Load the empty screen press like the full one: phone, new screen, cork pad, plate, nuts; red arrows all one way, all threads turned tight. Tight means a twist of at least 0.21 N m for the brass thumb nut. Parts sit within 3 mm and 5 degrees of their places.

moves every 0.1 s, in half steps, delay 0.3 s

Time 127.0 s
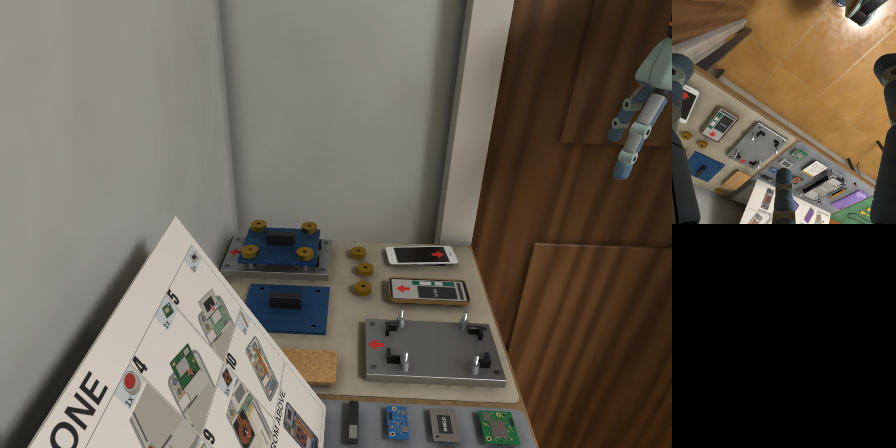C530 R607564413499600500515500401142t500418647i571541647m429541647e683467385

hold
B503501499
B510505496
B521510492
B531514488
B540518485
B548521482
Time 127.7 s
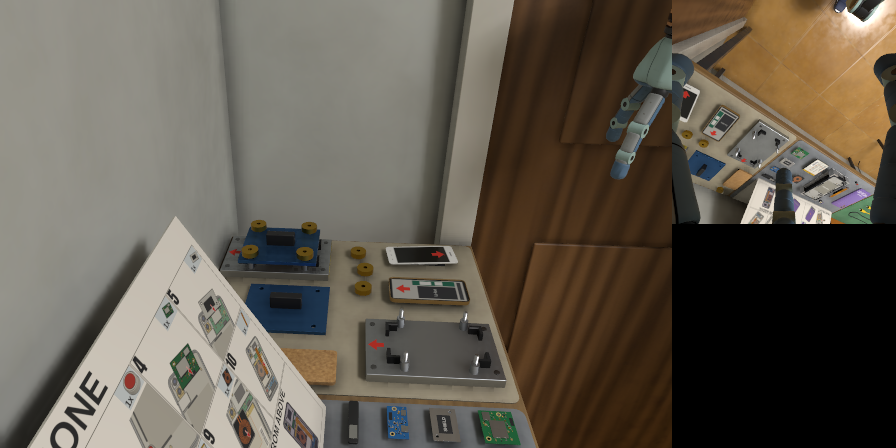C530 R605564412499600500514500401142t500418647i571541647m429541647e681467384

B553523480
B557525478
B558526477
B559526477
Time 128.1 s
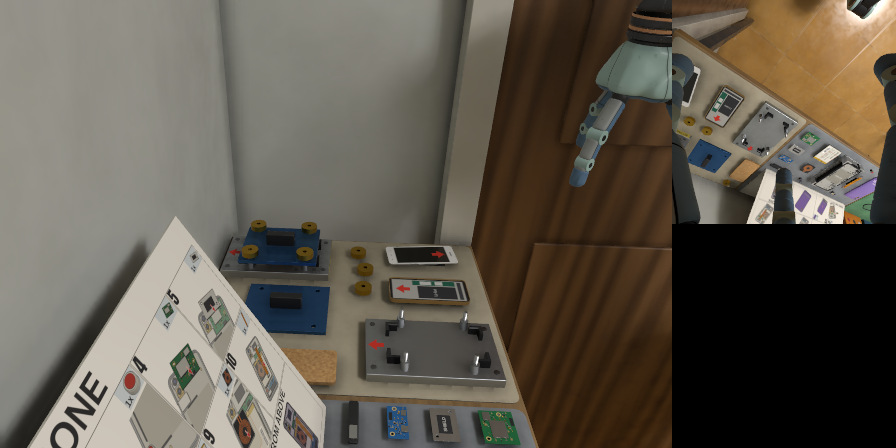C530 R589564405499600500509500400142t500418647i571541647m429541647e666467375

B559525478
B555524479
B549522481
B542519484
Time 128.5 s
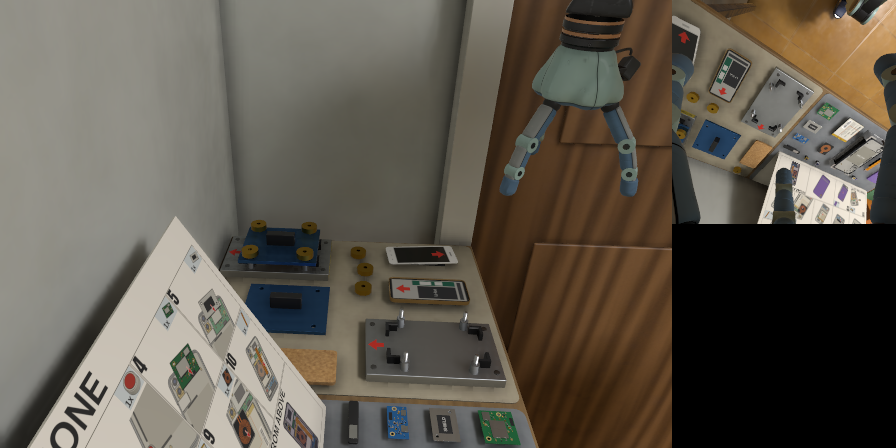C530 R566564397499600500502500400142t500418647i571541647m429541647e641467362

B533515487
B523510491
B514506494
hold
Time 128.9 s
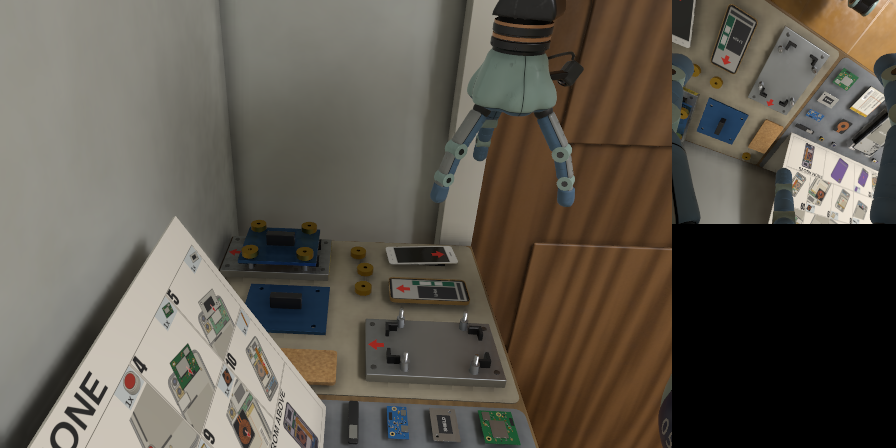C530 R547564392499600500497500400142t500418647i571541647m429541647e619467352

hold
R502484516 B500500500
R496468536
R491454555499500498500
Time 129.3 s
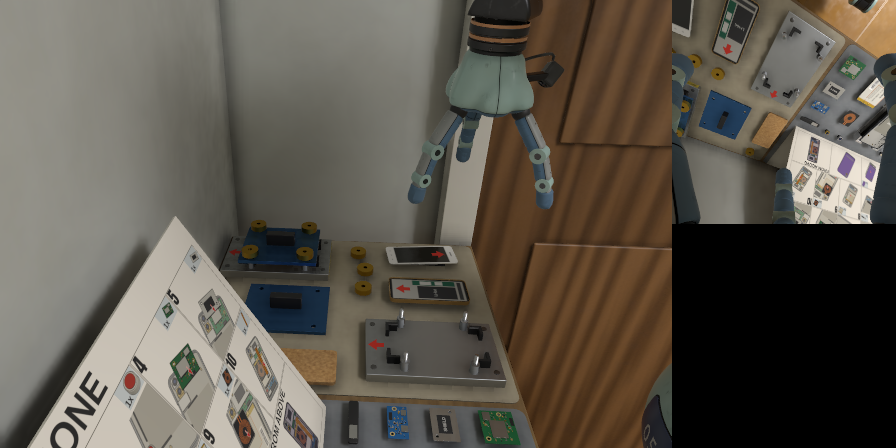C530 R543564391499600500495500400142t500418647i571541647m429541647e612467349

R490440570
R493434579
R498440575
R498456558
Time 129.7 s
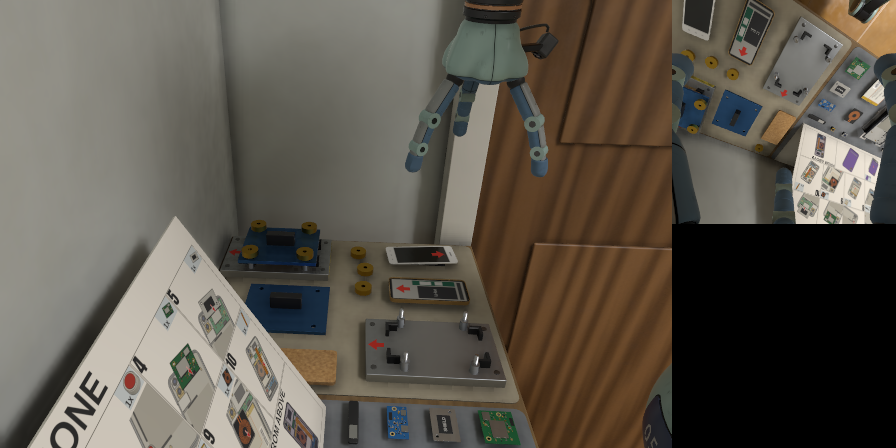C530 R542556401500600500495500400142t500418647i571541647m429541647e610468351

R499472537
R500486517
hold
R500500500
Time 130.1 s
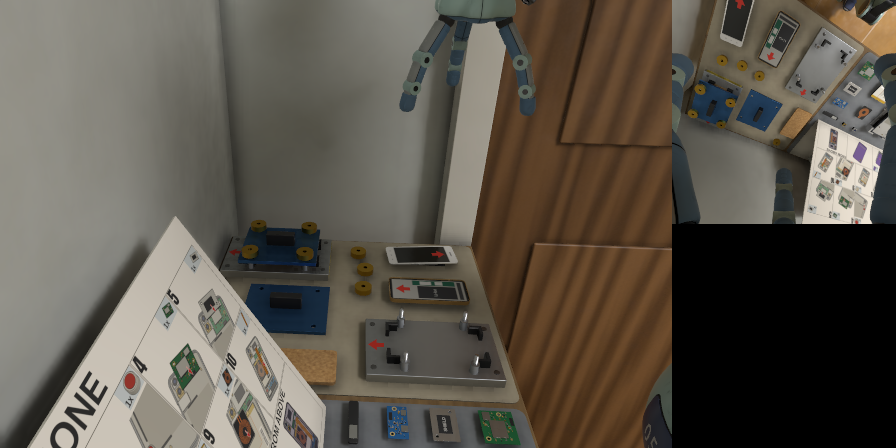C530 R541544415500600500495500400142t500418647i571541647m429541647e605469356

R500500500
Rt500501499i499499499m501499499
Ri490495503m510495503
Rt500502499i483490505m517490505
Rt500504500i483490504m517490504
Rt500505501i483490503m517490503
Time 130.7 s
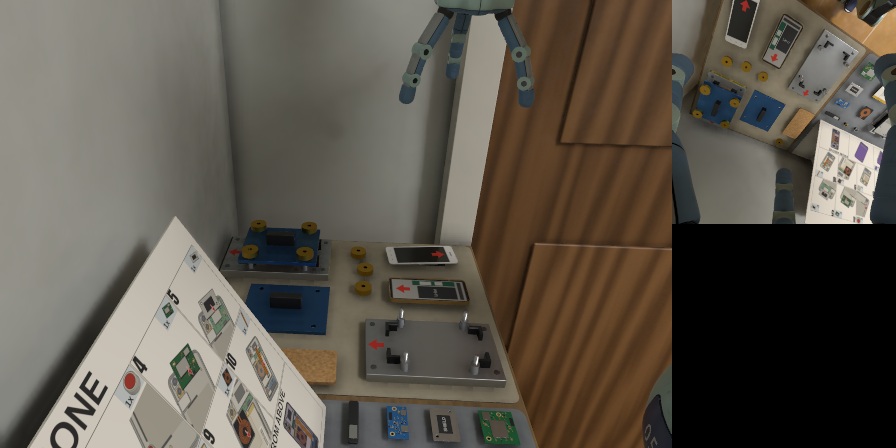C530 R541543416500600500495500400142t500418646i570540647m430540647e604469357

Rt500506501i483490502m517490502
Rt500506500i483490500m517490500
Rt500504500i483490499m517490499
Rt500502500i483490498m517490498
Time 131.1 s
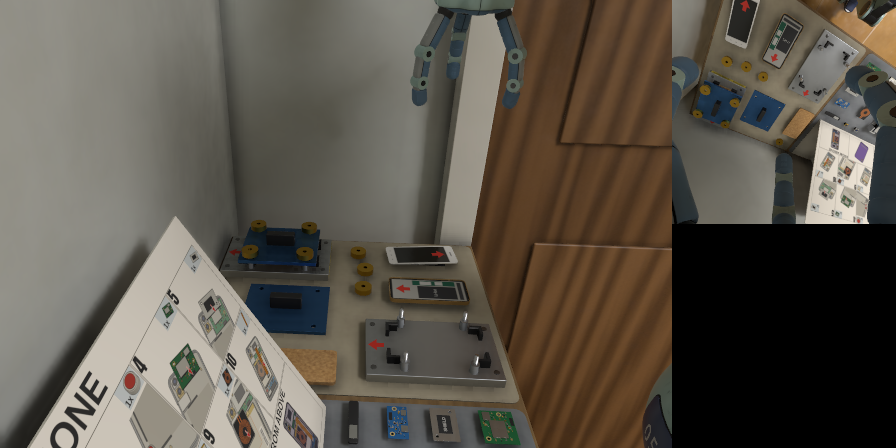C530 R541543416500600500495500400115t500423646i552530651m449530651e604469357

Ri484491497m516491497
Ri485492497m515492497
Rt500498500i487492496m513492496
Ri490494497m510494497
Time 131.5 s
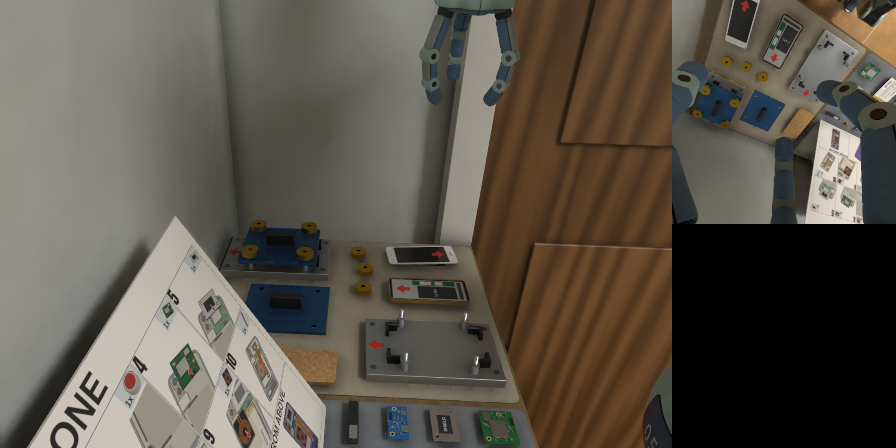C530 R541543416500600500495500400079t500429647i531518651m469518651e604469357

R499496498
R496478489
R492472478
R489524470
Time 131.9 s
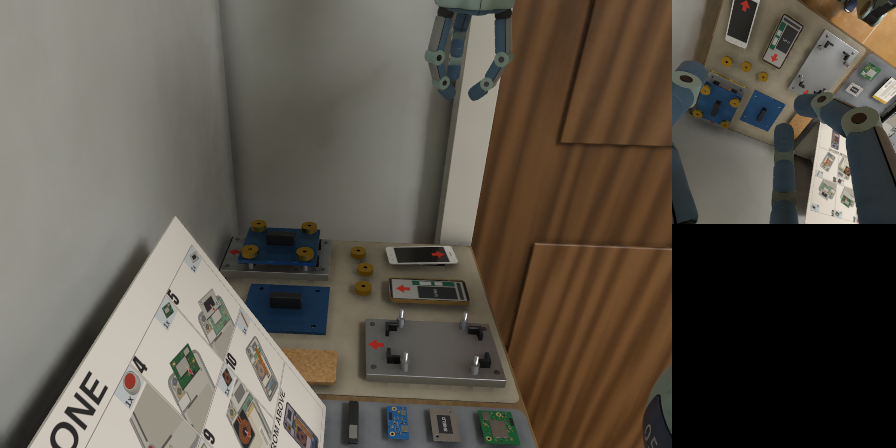C530 R541543416500600500495500400054t500427647i514508647m486508647e604469357

R489586470500498500500
R492618479
R498620490
R500598496
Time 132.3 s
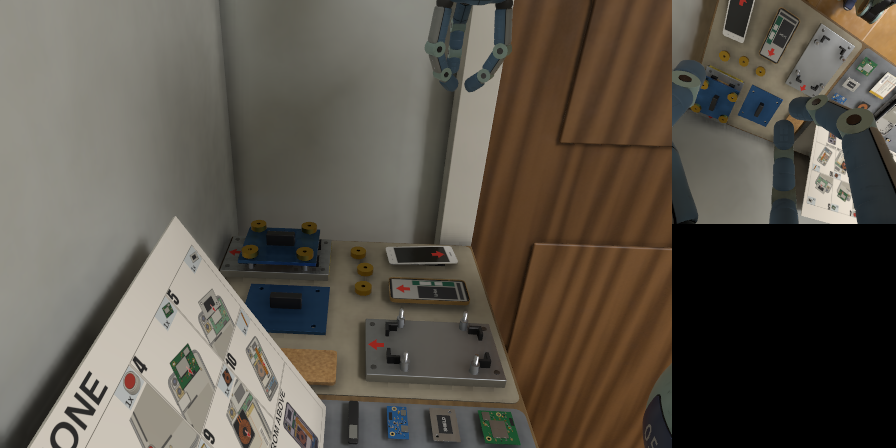C530 R539542412500600500495500400051t500427647i512507646m488507646e605469356

R501574497500500500500
R499558498
R499554498
R500554500
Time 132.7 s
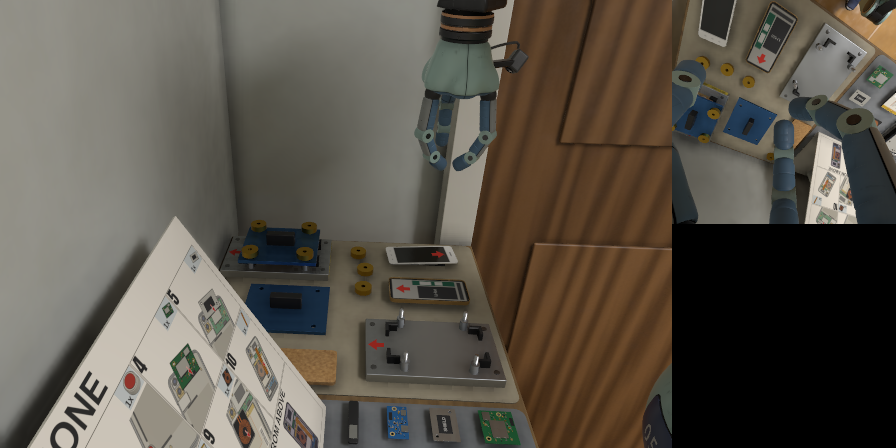C530 R538567409500600500496500400051t500427647i512507646m488507646e601470358

R500552500
R499552498
R499552498
R502550499
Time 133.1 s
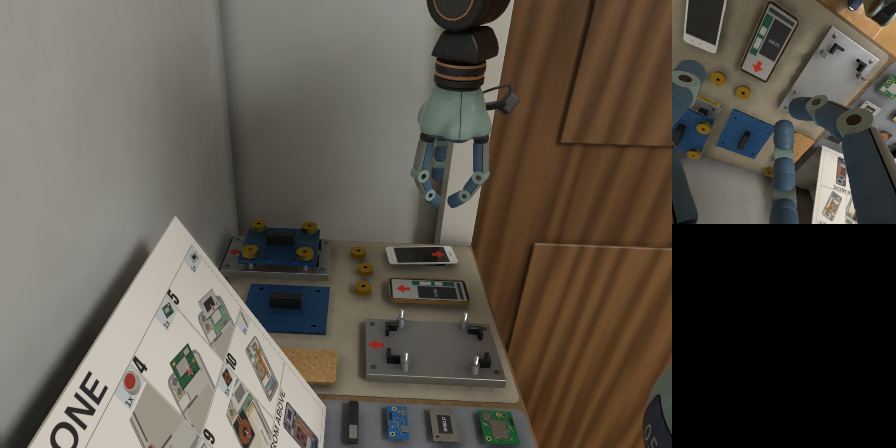C530 R538580409500600500496500400051t500427647i512507646m488507646e596472362

R502552499
R500552500
R500552500
R500552500
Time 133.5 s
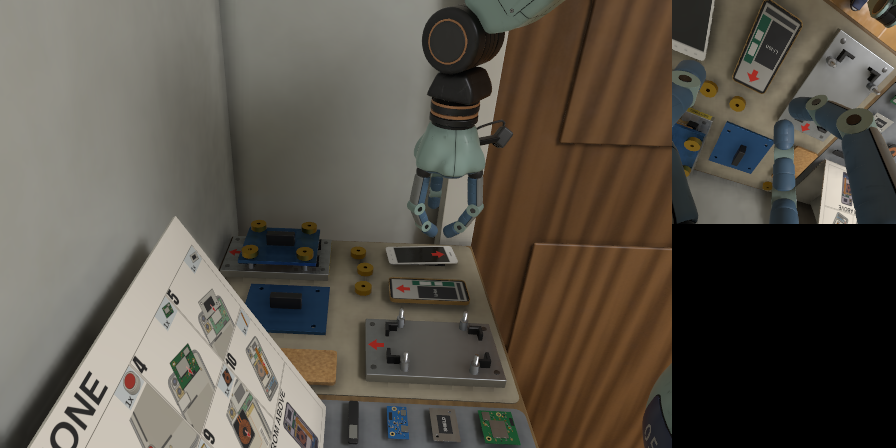C530 R538591409500600500496500400051t500427647i512507646m488507646e591474365

R500552500
R500552500
R500552500
R500548500
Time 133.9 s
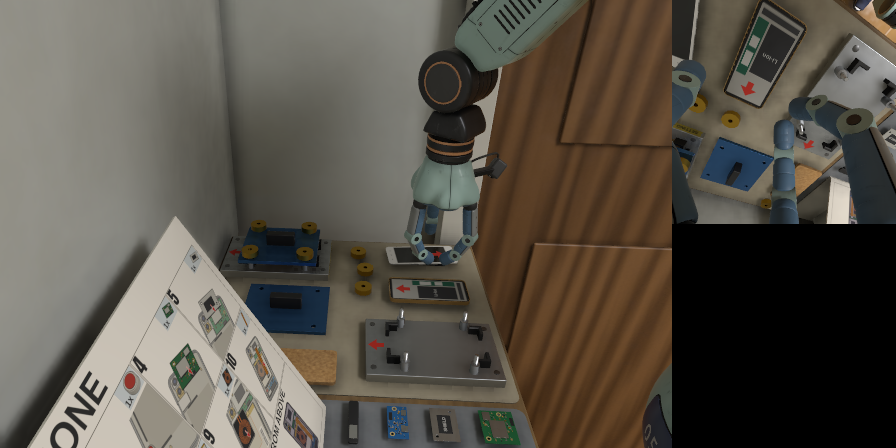C530 R538603409500600500496500400051t500427647i512507646m488507646e585478370

R500542500
R500522500
R502506499
R502500499
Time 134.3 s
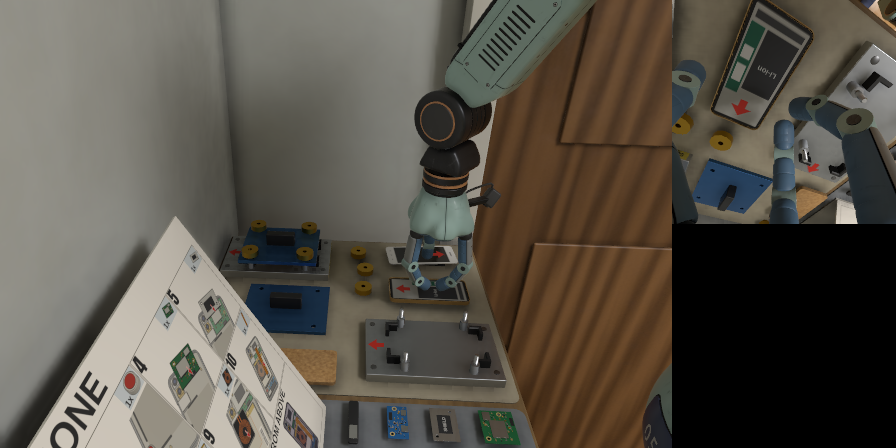C530 R538614409500600500496500400051t500427647i512507646m488507646e579483374

hold
R500502500t500498500
R500512500
R502524499498498501500t500498500
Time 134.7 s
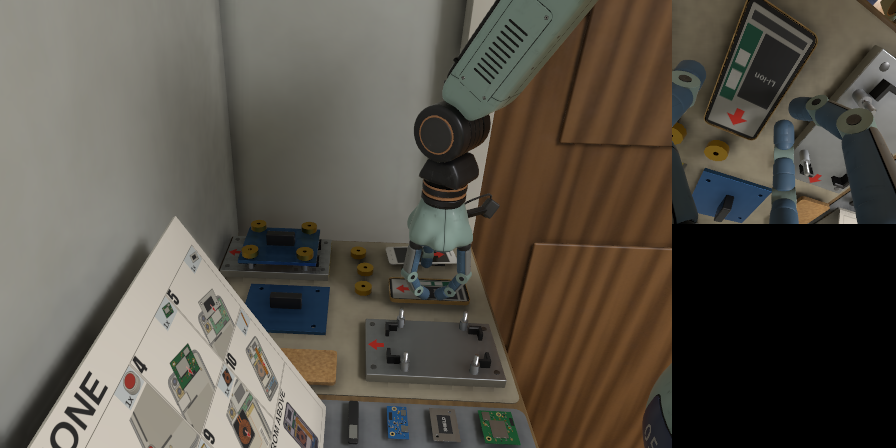C530 R538617409500600500496500400051t500427647i512507646m488507646e577484375

R502528499
R500524500500500500500
R499514498
hold
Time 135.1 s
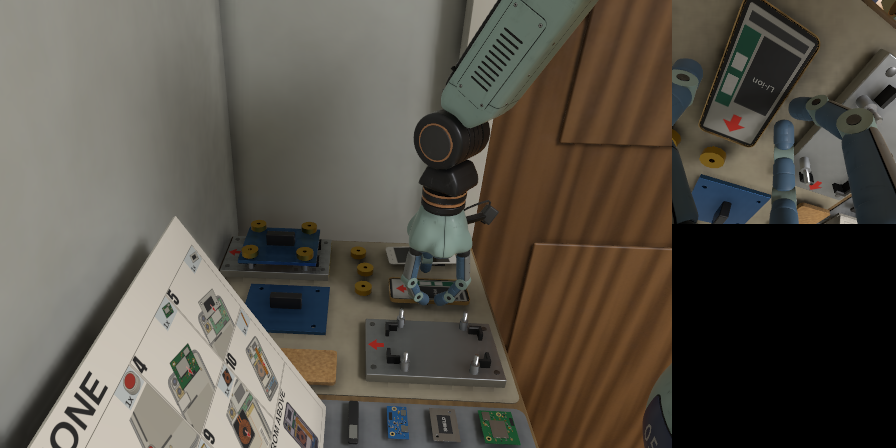C530 R539621409500600499497499400052t500424647i512507646m488507646e576486377

R500500500
hold
hold
hold
Rt500506501
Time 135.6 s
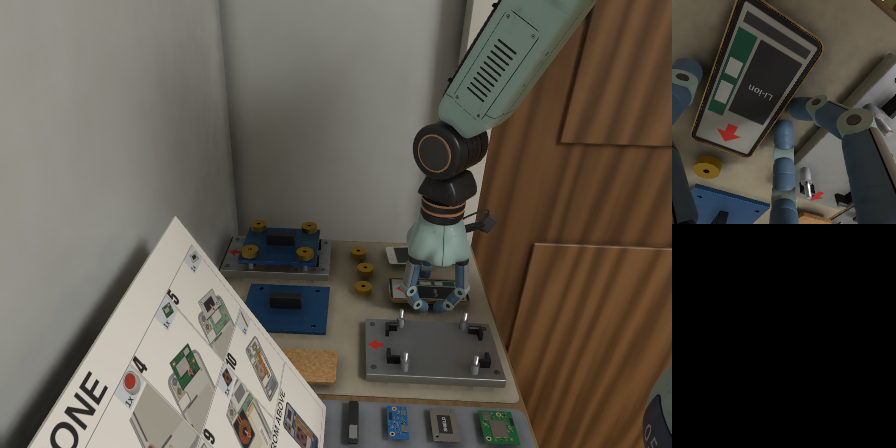C530 R538624408500600500497500400052t500424647i512507646m488507646e574487378

hold
Rt500506500
Rt500505500
Rt500505500
Rt500506500
hold
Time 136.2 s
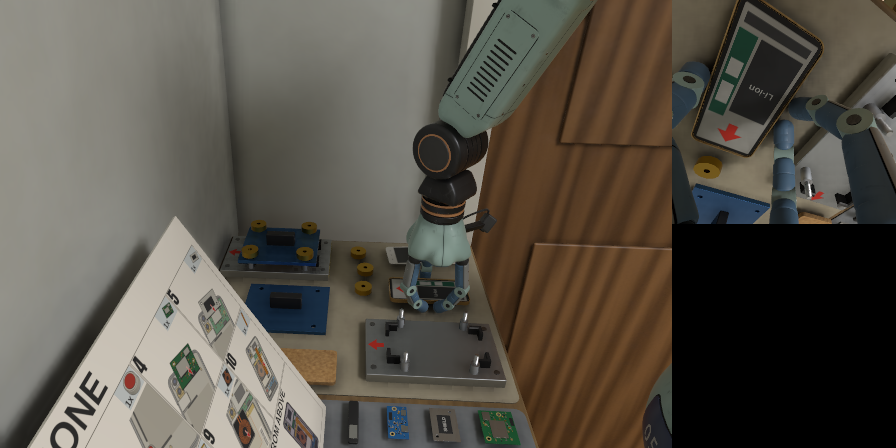C530 R538624409500600500497500400048t500430647i512507646m488507646e574487378

Rt500505499
Rt500506499i501500500m499500500
Rt500507500i501499501
Rt500508500m499498500
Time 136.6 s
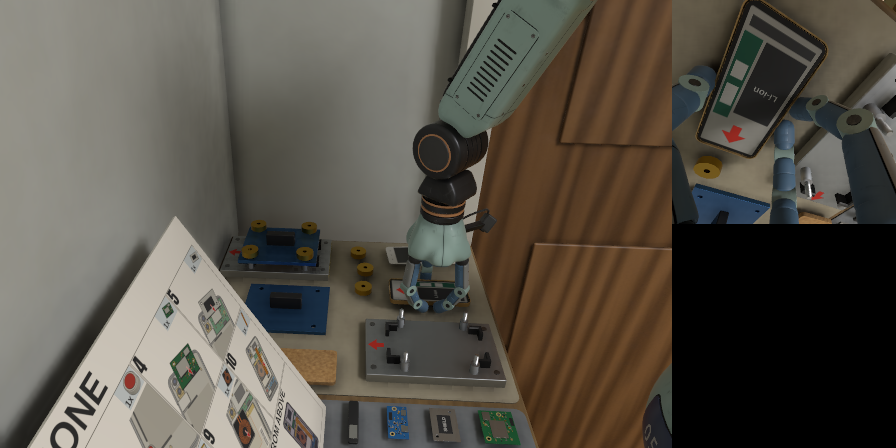C530 R538624409500600500497500400045t500436647i511507646m489507646e574487378

Rt500508501i501496500m499496500
R500496500t500506501i500495499m500495500
R500478500
R500458494
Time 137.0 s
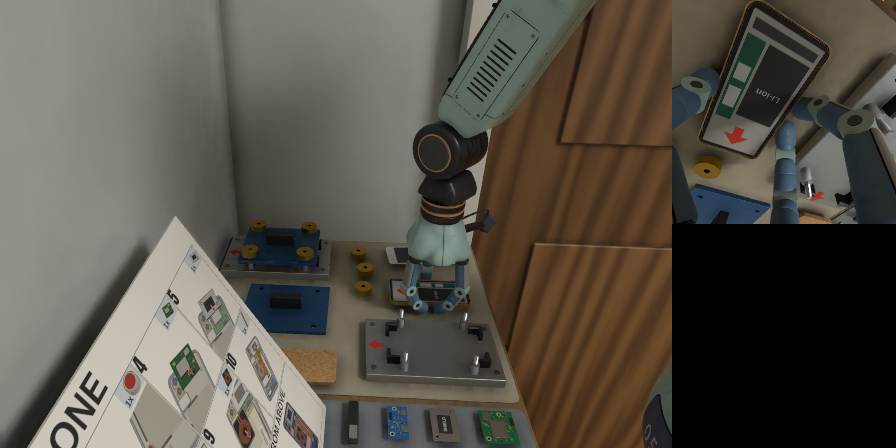C530 R538624409500600500497500400045t500438646i512509647m488509647e574487378

R498444471
R495442446498500501500
R493460426497500499500
R493486413496500500500
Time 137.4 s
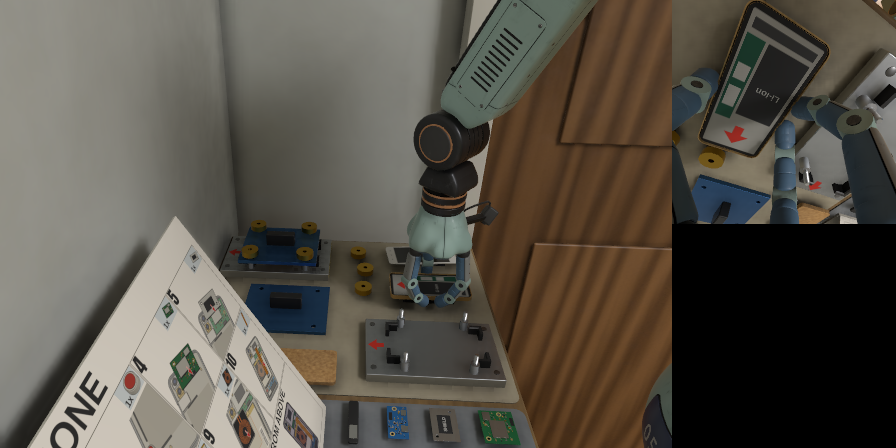C530 R538619408500600500497500400045t500438646i512508647m488508647e577485376

R492498409496500500500
R493504413
R495514436497500499500
R496526461
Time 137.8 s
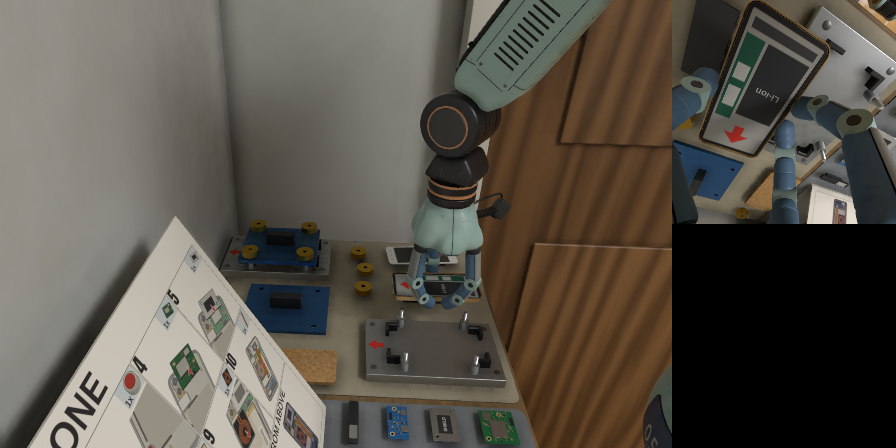C530 R537610393500600498497498400045t500438646i512508647m488508647e582478366

R498530484
R499526496498500501500
R500514500
hold
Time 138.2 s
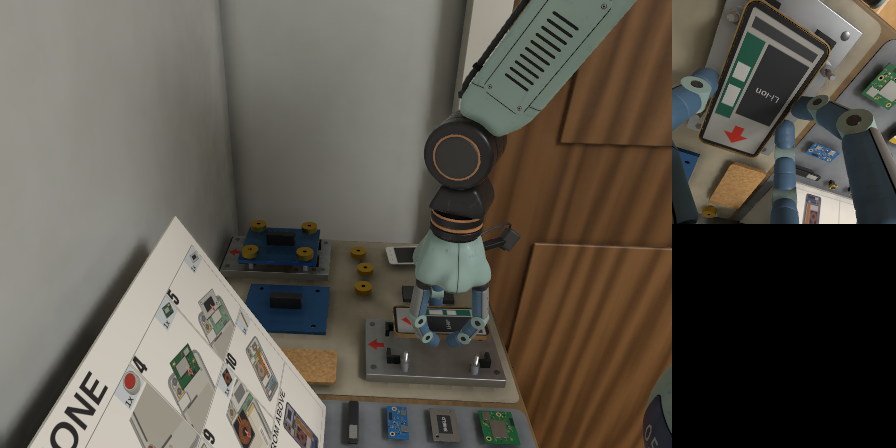C530 R536614378501600497496497400045t500438646i512508647m488508647e581479361

hold
R500506500499500503500
R500510500
R500512500501502502500
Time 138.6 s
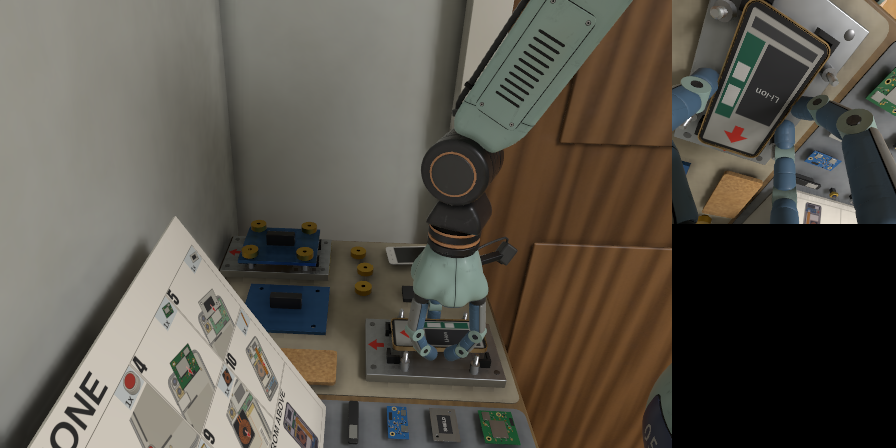C530 R536617377500600496496496400045t500438646i512508647m488508647e578480362

R500510500
hold
hold
hold
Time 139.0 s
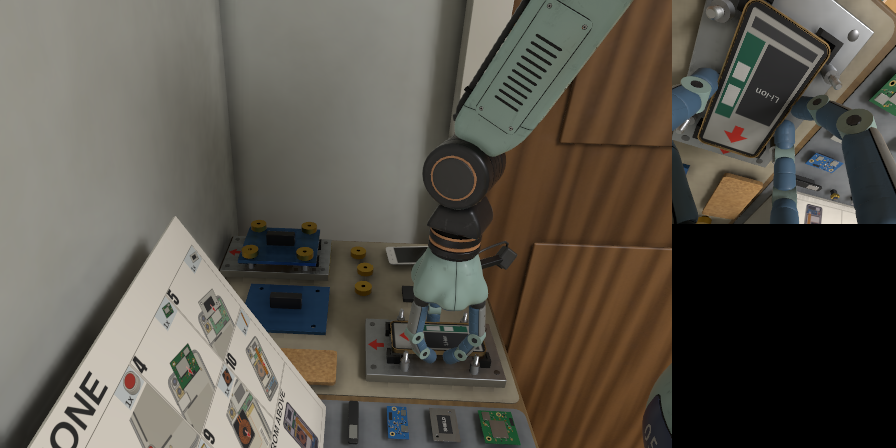C530 R536619377499600496496496400045t500438646i512508647m488508647e577481363

R502502499
R502504499501500502500
R500504500
hold
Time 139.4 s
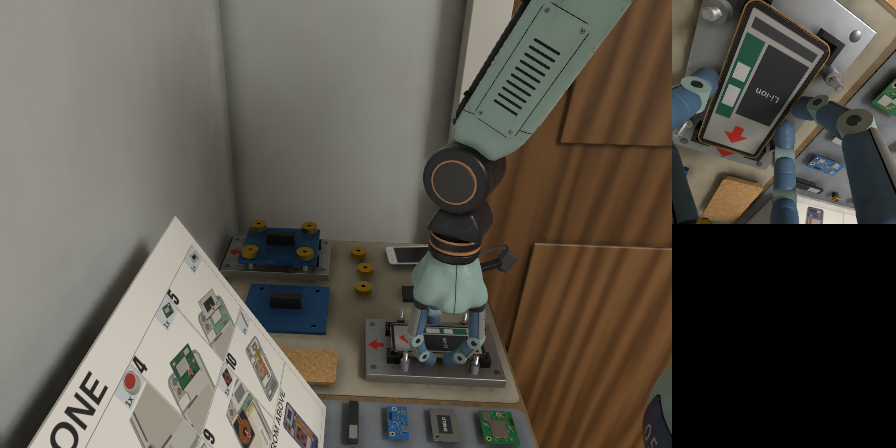C530 R536620377499600496496496400045t500438646i512508647m488508648e577481363

hold
hold
Rt500494499i503501500m497500500
Rt500492499i503500500
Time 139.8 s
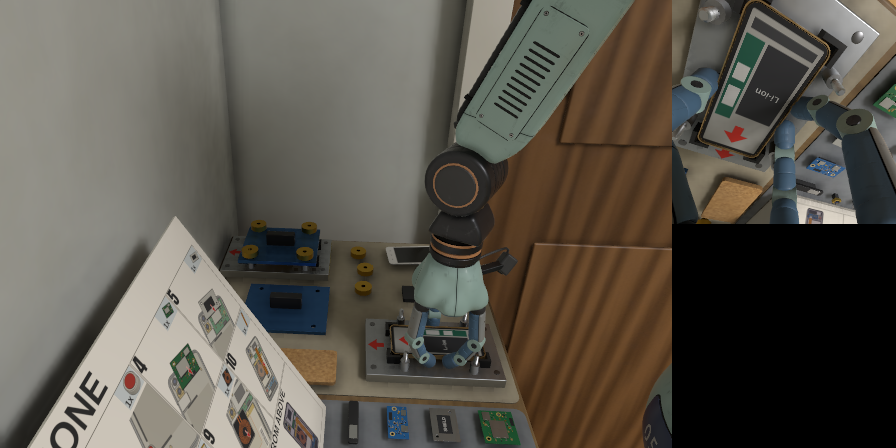C530 R536620377498600496496496400045t500438646i512508647m488508648e576482363

Rt500491499i504500500m496499500
Rt500495500m496499500
R500500500i500500499m500500499
Rt500499500i498500499m502500498
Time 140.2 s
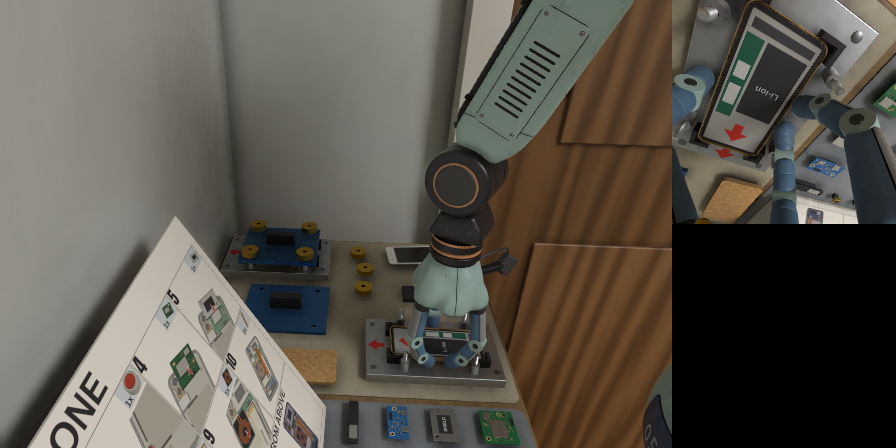C530 R536620377498600496496496400052t500432646i514508647m486508648e576481363

Rt500498500m504500498
Rm502500500
hold
Rt500500501
Rt500500501
hold
Rt500501500
R500500496
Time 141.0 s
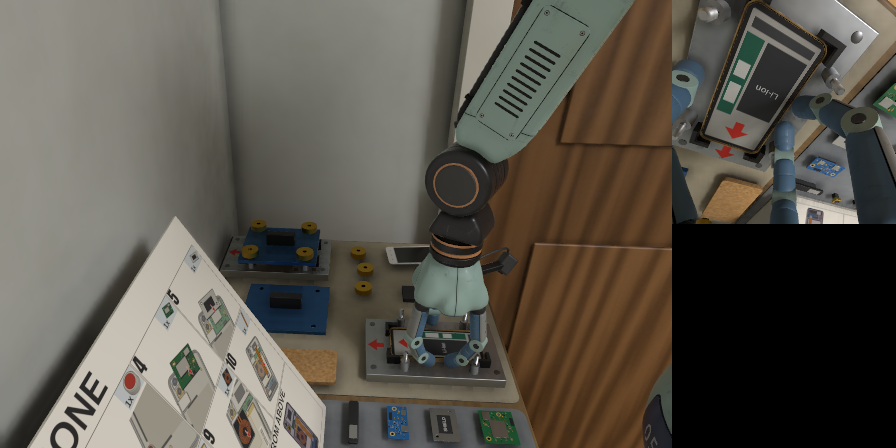C530 R536620377498600496496496400054t500426646i514508646m487508647e576481363

R500496494
R499478498
R502460510500498500500
R506464549500496500500
R507476587502496499500
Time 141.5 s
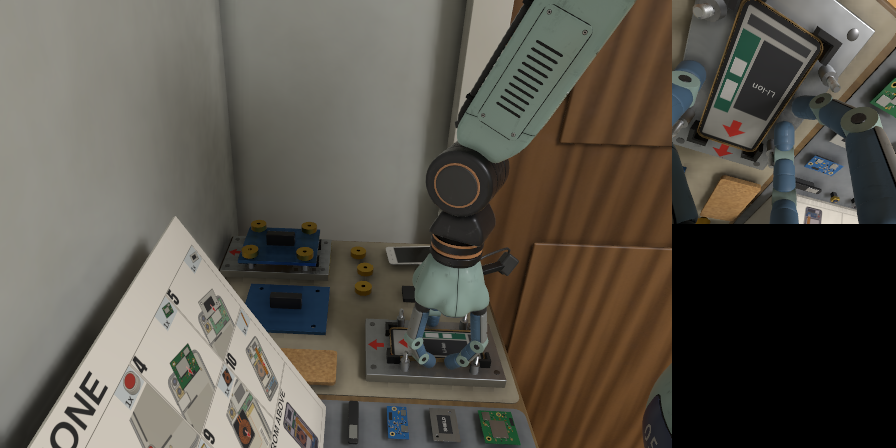C530 R536619376498600496496496400054t500427646i514508646m487508647e577481362

R508488608502496499500
R509496614502494499500
R511502614504494499500
R510502618504494499500
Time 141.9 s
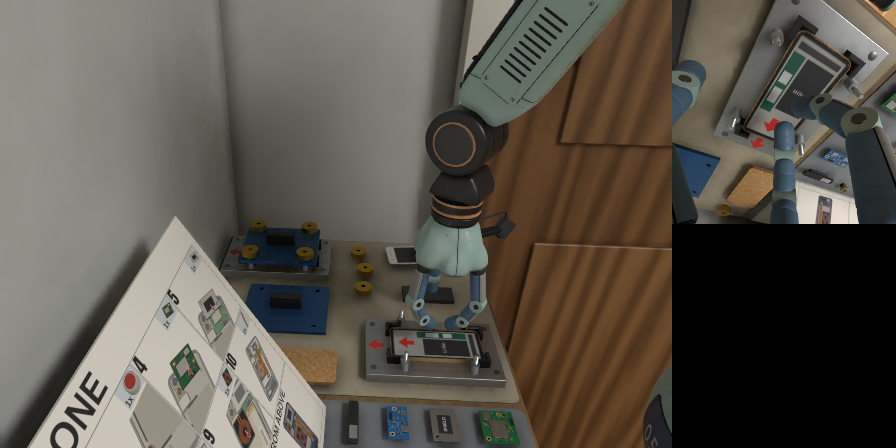C530 R537612393498600497499497400054t500427646i514508646m487508647e582479367

R509500616504494499500
R510502612504494499500
R509510597504496499500
R507520576504496499500
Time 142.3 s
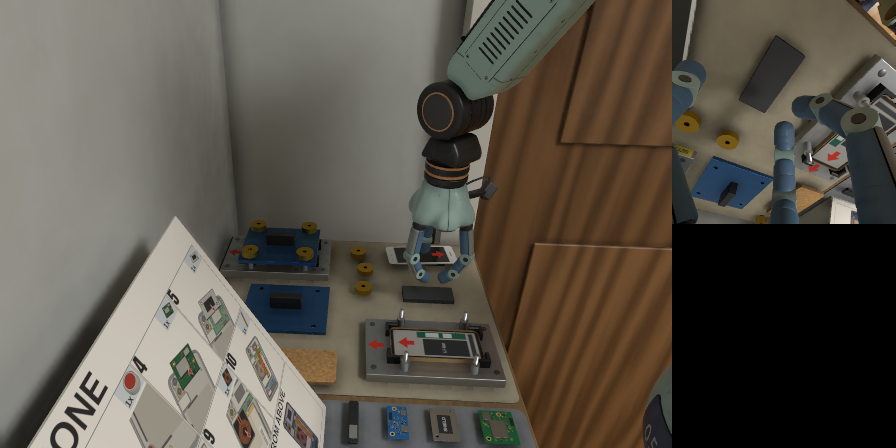C530 R539612416499600498503498400054t500427646i514508646m487508647e580483376

R504528544
R501532515
R500522500
hold
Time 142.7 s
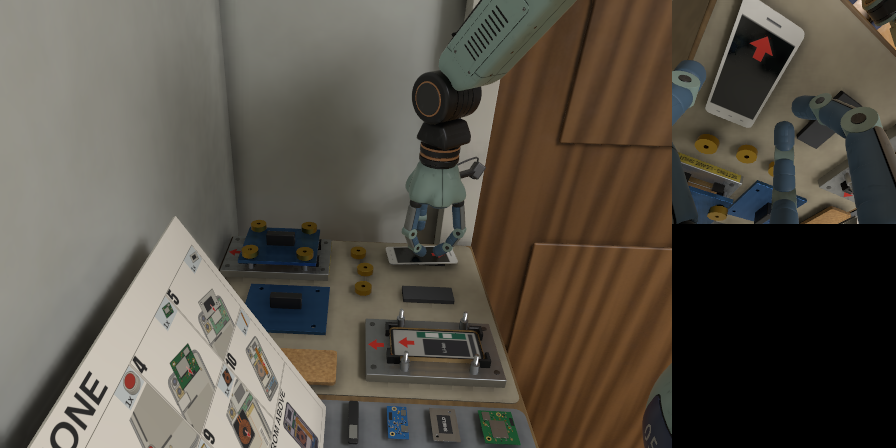C530 R541615435500600499506499400054t500427646i514508646m487508647e578489387

R500500500
hold
R500502500t500499500
R498510501
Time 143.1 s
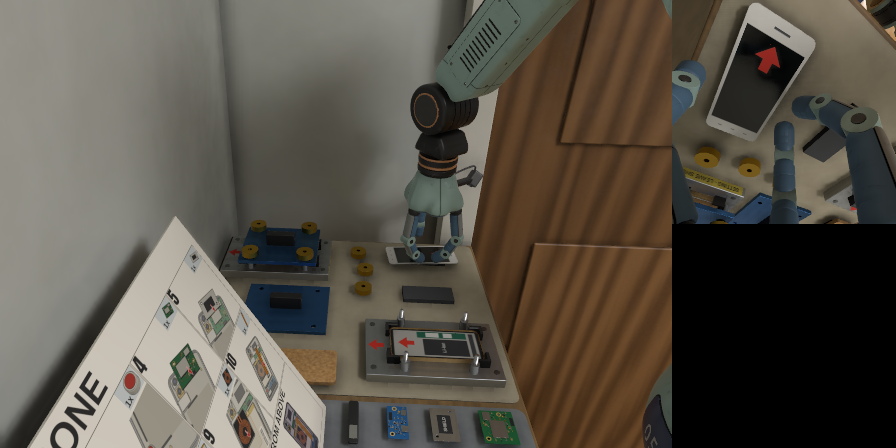C530 R541619436500600500506500400054t500427646i514508646m487508647e577491390

R498520501t500499500
R499524503t500499500
R501520502t500499500
R500510500t500499500
Rt500499500
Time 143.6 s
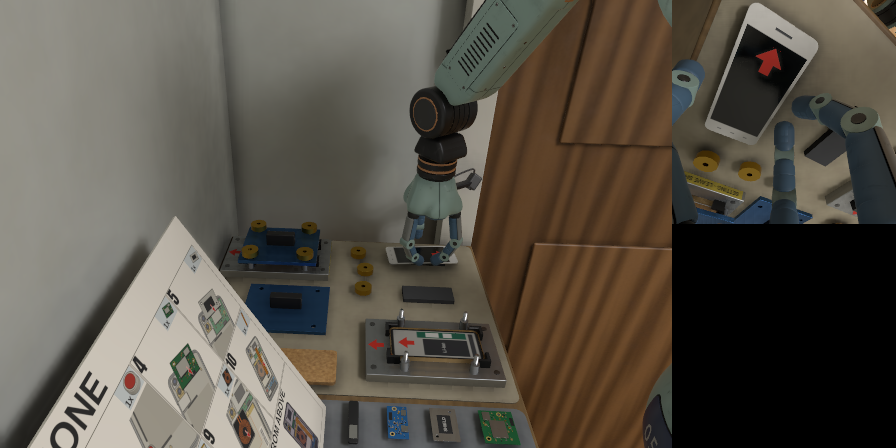C530 R540621436500600500506500400054t500426646i514508646m487508647e576493391

hold
hold
Rt500506501
Rt500507502
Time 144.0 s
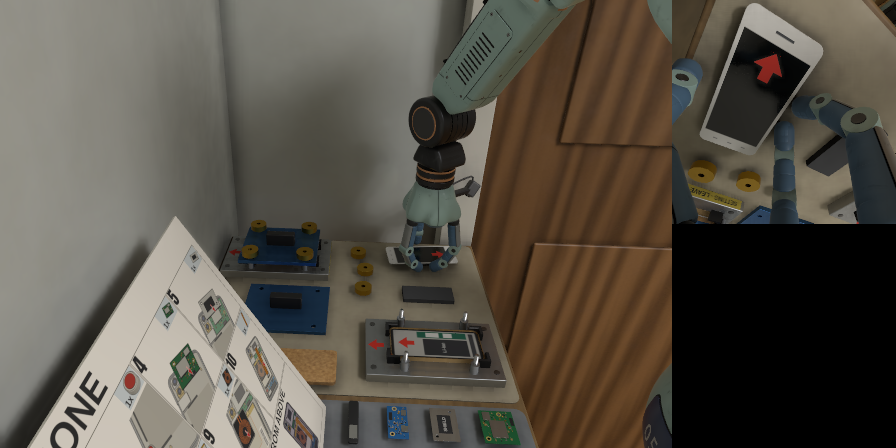C530 R540624436500600500506500400055t500424646i514508646m487508647e575494392

Rt500507502
Rt500507501
hold
hold
Rt500503500
